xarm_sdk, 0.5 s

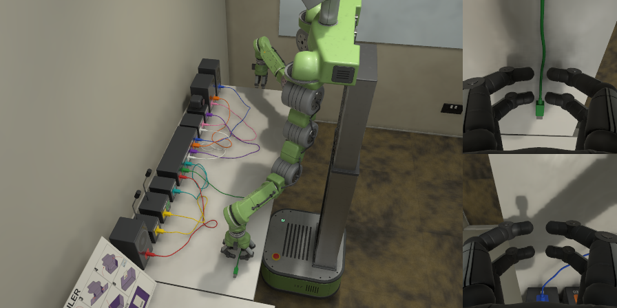R 356 -521 925, 0 0 -100, -1 100 0, 14, tips 19 -15 131, 18 15 131, -18 15 131, -18 -15 131. L 247 530 871, 0 0 -100, -100 -4 0, 14, tips 18 15 131, 18 -15 130, -18 -15 131, -18 15 130. Base. Camera 17 1361 2249, 20 -69 -70, -97 -24 -4
right.set_servo_cartesian([355.6, -520.6, 925.5, -179.8, 0.3, -179.6])
right.set_gripper_position(95)
right.move_thumb(18.8, -15.0, 131.0)
right.move_index(18.4, 15.1, 130.5)
right.move_middle(-18.4, 14.9, 130.8)
right.move_ring(-18.4, -14.9, 130.6)
left.set_servo_cartesian([247.4, 529.9, 870.9, 180.0, -0.2, -87.5])
left.set_gripper_position(95)
left.move_thumb(18.4, 15.2, 130.5)
left.move_index(18.4, -14.9, 130.1)
left.move_middle(-18.4, -14.8, 130.6)
left.move_ring(-18.4, 14.8, 130.5)
base.move(0.0, 0.0, 0.0)

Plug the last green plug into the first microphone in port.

right.set_servo_cartesian([355.8, -520.5, 925.5, -179.8, 0.3, -179.6])
right.set_gripper_position(99)
right.move_thumb(18.8, -14.9, 130.3)
right.move_index(18.4, 15.1, 130.2)
right.move_middle(-18.4, 15.2, 130.3)
right.move_ring(-18.4, -15.4, 130.4)
left.set_servo_cartesian([244.2, 548.3, 863.7, 179.9, -0.2, -88.0])
left.set_gripper_position(96)
left.move_thumb(18.4, 15.4, 130.0)
left.move_index(18.4, -15.3, 129.8)
left.move_middle(-18.4, -15.6, 130.5)
base.move(0.1, 0.1, 0.0)
